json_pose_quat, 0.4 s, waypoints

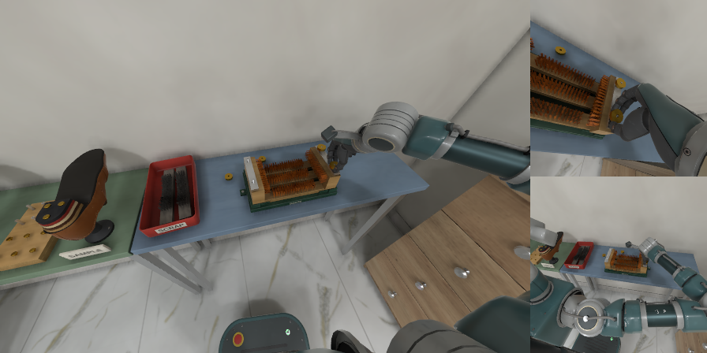R 494 -268 917, -1 1 -100, 99 -10 -1, 21, tips 15 29 124, 24 65 124, 6 66 125, -10 43 56, -22 42 51. Base. Camera 130 -14 1300, 66 -7 -75, -11 -99 0
{"arm": {"position": [0.494, -0.268, 0.917], "rotation": [0.006, -0.743, -0.670, 0.000], "gripper": 0.021, "thumb": [0.015, 0.029, 0.124], "index": [0.024, 0.065, 0.124], "middle": [0.006, 0.066, 0.125], "ring": [-0.010, 0.043, 0.056], "little": [-0.022, 0.042, 0.051]}, "base": [0.000, 0.000, 0.000]}

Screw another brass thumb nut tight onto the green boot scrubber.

{"arm": {"position": [0.495, -0.267, 0.917], "rotation": [0.004, -0.954, -0.299, -0.001], "gripper": 0.007, "thumb": [0.017, 0.050, 0.117], "index": [0.022, 0.057, 0.123], "middle": [0.005, 0.057, 0.122], "little": [-0.021, 0.041, 0.051]}, "base": [0.000, 0.000, 0.001]}
